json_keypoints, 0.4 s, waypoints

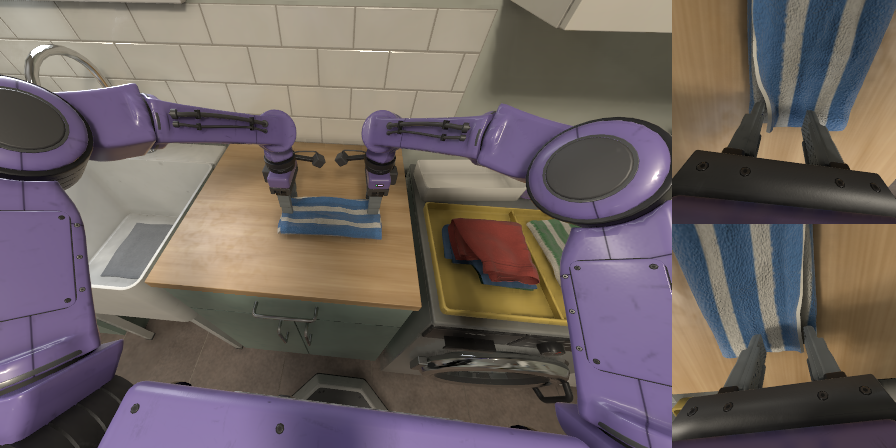R 584 -43 84, 0 0 -100, 100 10 1, 46. L 564 181 83, 0 0 -100, -100 -1 0, 46. Base. Head 6 52. Camera 125 7 565, 61 6 -79, 10 -99 0
{"right": {"points": [583.2, -44.0, 203.6, 550.7, -46.6, 83.4, 616.8, -40.2, 83.7]}, "left": {"points": [563.9, 180.8, 203.0, 531.4, 180.5, 82.9, 597.5, 181.0, 83.2]}, "base": [0.0, 0.0, 0.000], "head": [0.104, 0.907]}

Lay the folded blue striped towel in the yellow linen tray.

{"right": {"points": [563.1, -43.7, 202.4, 544.2, -47.1, 78.5, 615.6, -40.0, 88.6]}, "left": {"points": [544.5, 180.4, 202.5, 524.9, 179.8, 78.7, 596.3, 180.7, 88.4]}, "base": [-0.3, 0.0, 0.000]}
